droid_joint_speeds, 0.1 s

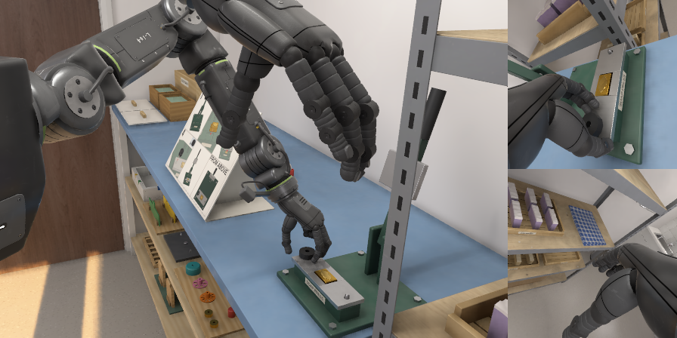R joints 147 4 -114 91 110 -69 79, 468 72 433, 0 0 -100, 100 0 0, 81, tips 13 -10 103, 18 89 104, 3 90 105, -11 90 102, -24 88 86. L joints 17 112 -69 113 3 -4 95, 327 509 67, -1 0 -100, -100 -2 1, 42, tips 13 -11 105, 20 -66 106, 6 -65 105, -8 -34 55, -18 -33 50. Torso joints 810. Base. Camera 582 -207 532, -42 83 -36, 89 46 1

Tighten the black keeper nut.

[0.02, 0.05, 0.00, 0.06, 0.00, 0.01, 0.02, 0.00, 0.000, 0.000, 0.000, 0.000, 0.000, 0.000, 0.000, 0.000, 0.000, 0.000, 0.000, 0.000, 0.000, 0.000, 0.000, 0.04, 0.03, -0.03, 0.05, 0.00, -0.03, -0.01, 0.46, 0.000, 0.000, 0.000, 0.000, 0.000, 0.000, 0.000, 0.000, 0.000, 0.000, 0.000, 0.000, 0.000, 0.000, 0.000, 0.000, 0.000, 0.000, 0.00]
